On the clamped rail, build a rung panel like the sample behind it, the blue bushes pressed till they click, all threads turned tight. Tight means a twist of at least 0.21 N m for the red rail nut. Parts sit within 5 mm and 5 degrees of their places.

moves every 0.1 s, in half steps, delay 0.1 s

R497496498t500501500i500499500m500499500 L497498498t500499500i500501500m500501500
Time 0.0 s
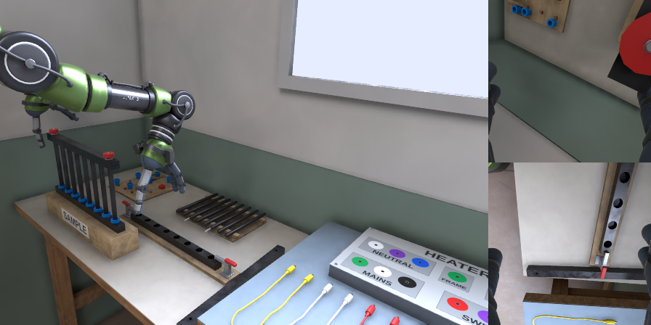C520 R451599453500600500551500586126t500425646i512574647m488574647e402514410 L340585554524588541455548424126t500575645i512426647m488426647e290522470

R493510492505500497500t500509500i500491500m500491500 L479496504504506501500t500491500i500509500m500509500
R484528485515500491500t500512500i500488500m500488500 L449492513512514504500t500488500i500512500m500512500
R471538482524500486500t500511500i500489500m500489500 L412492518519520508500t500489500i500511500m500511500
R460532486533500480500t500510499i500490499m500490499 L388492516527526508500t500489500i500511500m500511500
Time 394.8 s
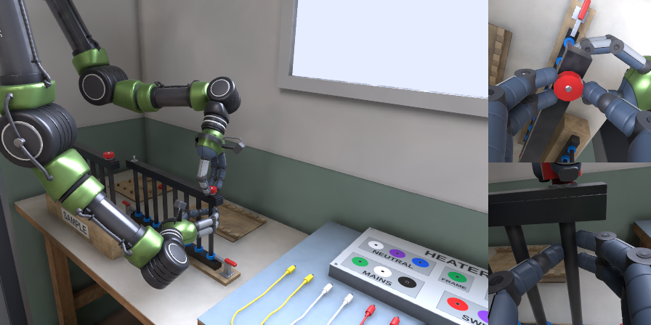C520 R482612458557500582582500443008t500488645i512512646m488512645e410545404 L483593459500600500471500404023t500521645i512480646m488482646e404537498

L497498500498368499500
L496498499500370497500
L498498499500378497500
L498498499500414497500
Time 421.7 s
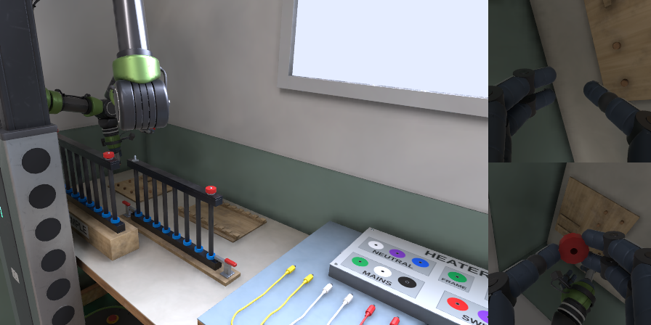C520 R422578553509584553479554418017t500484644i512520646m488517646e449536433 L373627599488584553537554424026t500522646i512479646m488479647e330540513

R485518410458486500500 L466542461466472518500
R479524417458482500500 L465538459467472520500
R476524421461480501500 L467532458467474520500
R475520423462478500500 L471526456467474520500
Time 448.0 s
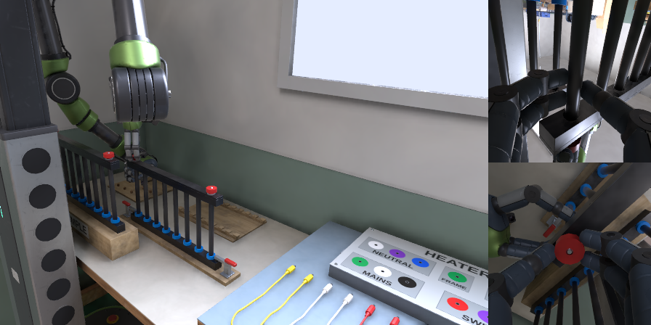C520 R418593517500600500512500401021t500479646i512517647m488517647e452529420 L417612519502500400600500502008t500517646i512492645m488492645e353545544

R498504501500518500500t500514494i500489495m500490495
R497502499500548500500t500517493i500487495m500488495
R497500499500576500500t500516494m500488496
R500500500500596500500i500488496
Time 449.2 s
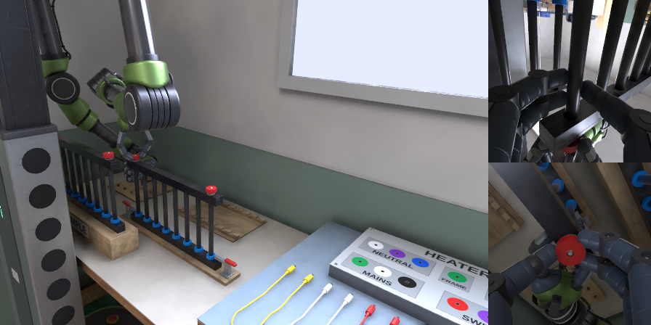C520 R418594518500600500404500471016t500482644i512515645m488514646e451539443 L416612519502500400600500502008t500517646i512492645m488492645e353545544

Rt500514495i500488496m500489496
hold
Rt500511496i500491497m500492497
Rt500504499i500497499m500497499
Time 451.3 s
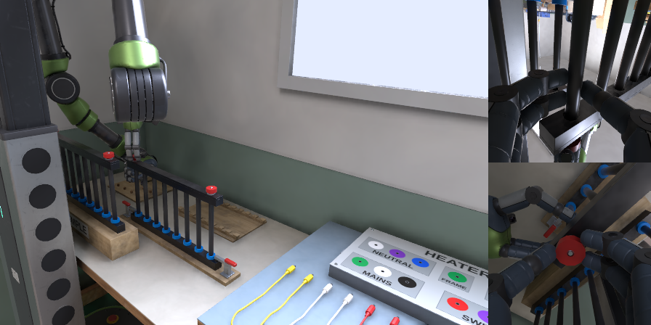C520 R418593518500600500513500401022t500480645i512518646m488518646e451529421 L416612519502500400600500502008t500517646i512492645m488492645e353545544

R497500499
Ri500496501m500501501
Rt500508498i500495498m500495499
Rt500518493i500488495m500487496
Rt500525489i500483492m500482493
Rt500516493i500488494m500488495
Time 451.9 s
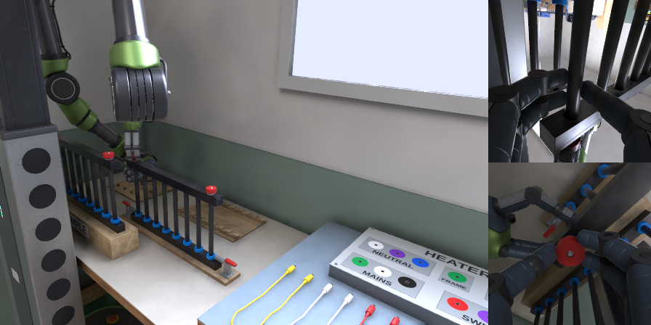C520 R418593518500600500512500401017t500481644i512515646m488516646e451529421 L416612519502500400600500502008t500517646i512492645m488492645e353545544

Rt500515494i500488495m500488495
Rt500514495
R498500501
R497502499500518500500
R497502499500548500500
R497500499500576500500 Lt500475488m500520490
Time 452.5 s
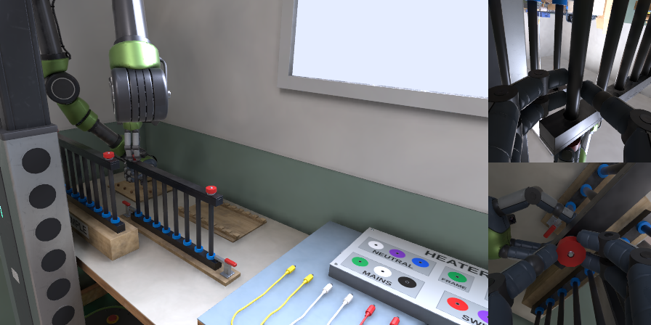C520 R418593518500600500510500400017t500482644i512515646m488516645e452529421 L416612519502500400600500502008t500517646i512492645m488492645e353545544

R500500500500596500500t500517493i500486495m500486495
R499500503502610499500t500520492i500484494m500484494
R499500503501616497500t500522490i500482493m500482493
R496500502501618497500
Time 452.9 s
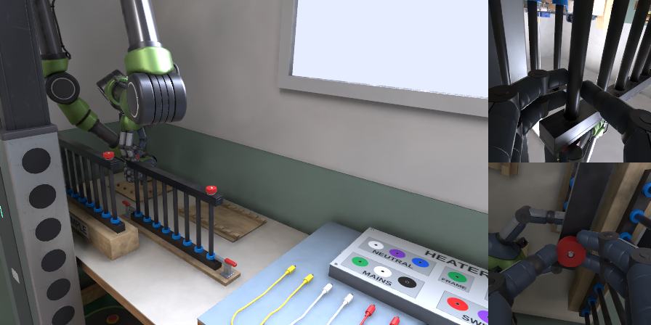C520 R418594517499600499458499409016t500482644i512515646m488516645e458533430 L416612518502500400600500502008t500517646i512492645m488492645e353545544

R496500500499618498500
R497500499499610498500
R498500501499576498500
R498500501499538498500
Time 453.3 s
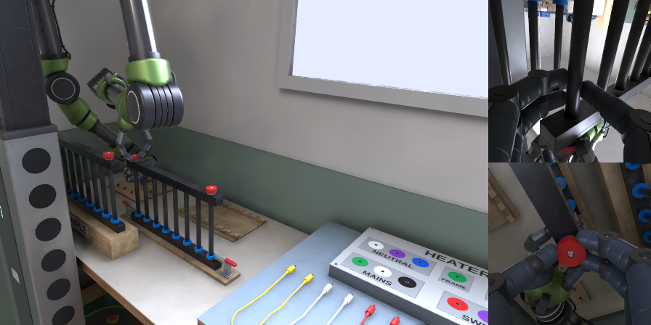C520 R418594518499600500408500460016t500482644i512515646m488516645e453539441 L416612519502500400600500502008t500517646i512492645m488492645e353545544

hold
hold
hold
R497498499t500511496i500491497m500491497
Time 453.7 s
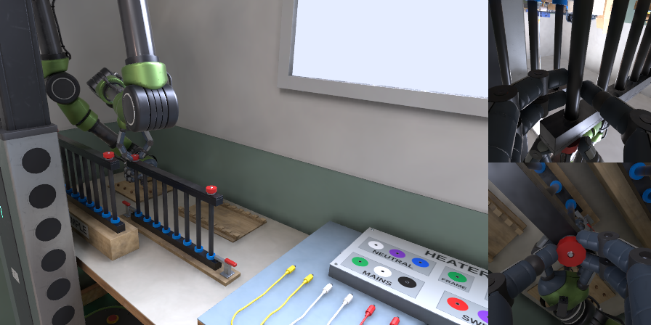C520 R418594518500600500403500476016t500482644i512515646m488516645e450540444 L416612519502500400600500502008t500517646i512492645m488492645e353545544

R497498499500494500500t500501500i500499500m500499500
R497498499500460500500t500499500i500501500m500501500
R499498498500422500500t500498500i500503500m500503500
R499500498500396500500
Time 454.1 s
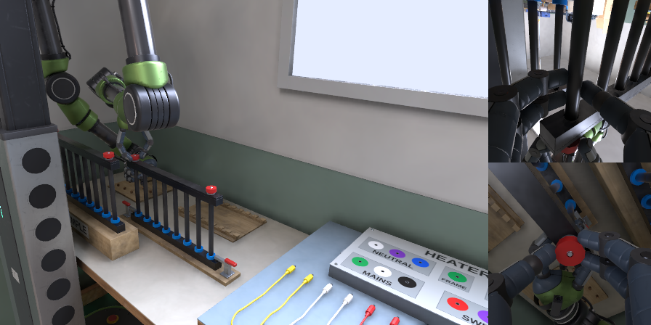C520 R417593518500600500407500462020t500480645i512516646m488517646e451539443 L416612519502500400600500502008t500517646i512492645m488492645e353545544

R501500497500386500500
R499500498500384500500
R499498498501386502500t500500499
R497498499503392501500
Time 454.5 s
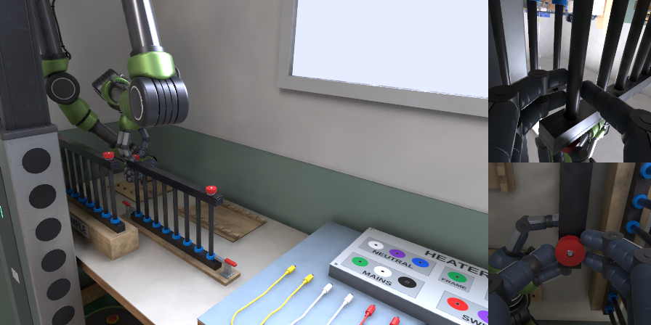C520 R418594518501600498454499411023t500479644i512519646m488519646e457534434 L416612519502500400600500502008t500517646i512492645m488492645e353545544

R499498498501400502500
R498498501503424501500 Lt500474487i500514494
R499498503503456501500
R499498503503482501500t500501500
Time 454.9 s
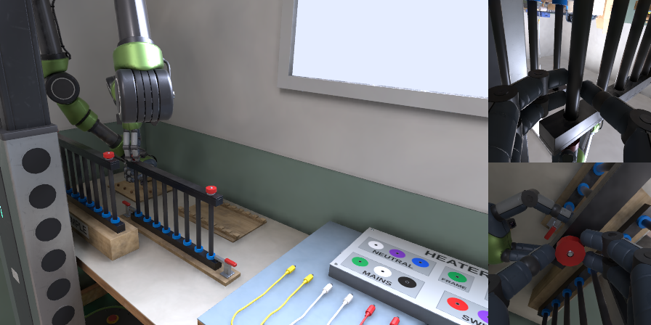C520 R417593517501600499508499400024t500478644i512519646m488519646e453530422 L416612518502500400600500502008t500516646i512491646m488492645e353545544

R500500500t500502501
hold
Rt500501500
Rt500497501m500497501
R497500499i500501501
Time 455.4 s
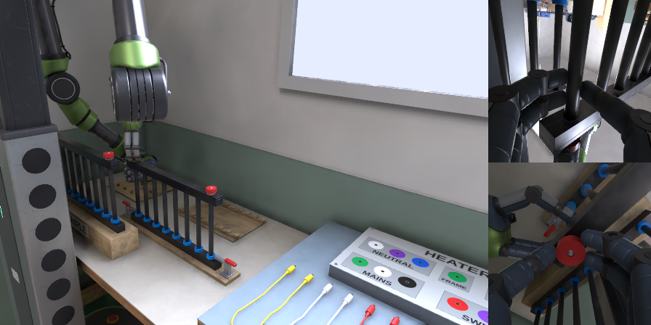C520 R418593518500600500513500401023t500479645i512519646m488519646e451529421 L416612519502500400600500502008t500516646i512491646m488492645e353545544

R496500500m500496501
R496502500t500504499i500497499m500498499
R497502499500518500500t500514495i500489496m500491496
R499502498500548500500t500523491i500482493m500484493
R497500499500576500500i500484494
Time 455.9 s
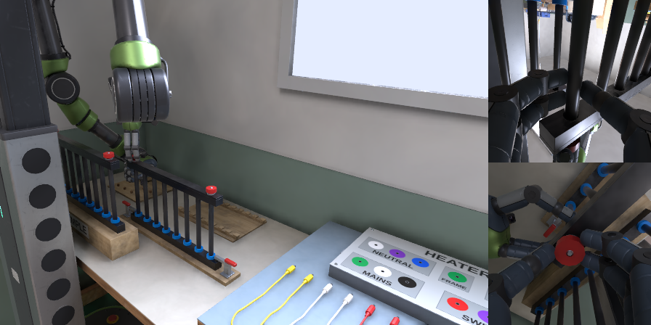C520 R417594518500600500510500400020t500480644i512517646m488516646e452529421 L416612519502500400600500502008t500516646i512491646m488492645e353545544

R498500501500596500500
R499498503502608499500i500484494
R499498503501616497500t500520491i500483493m500484493
R496498502501618497500t500521491i500481493m500483493
